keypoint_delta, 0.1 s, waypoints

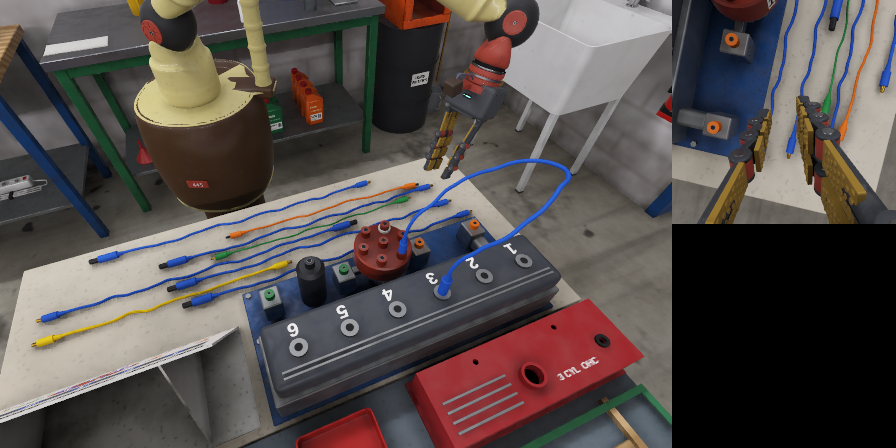R 215 493 583, -26 94 -20, -59 1 81, 27. Base. Camera 659, -2 76 65, 100 2 0

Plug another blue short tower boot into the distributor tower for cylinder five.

R498512505533512535548511544 B501500500
